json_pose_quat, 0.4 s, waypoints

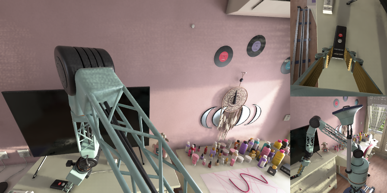R 494 696 230, 7 58 -81, 99 -11 0, 42. Base. Camera 72 210 979, 94 2 -34, 2 -100 0
{"arm": {"position": [0.494, 0.696, 0.230], "rotation": [0.204, -0.710, -0.634, -0.230], "gripper": 0.042}, "base": [0.000, 0.000, 0.000]}

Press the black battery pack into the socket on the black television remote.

{"arm": {"position": [0.494, 0.697, 0.212], "rotation": [0.200, -0.711, -0.635, -0.226], "gripper": 0.033}}
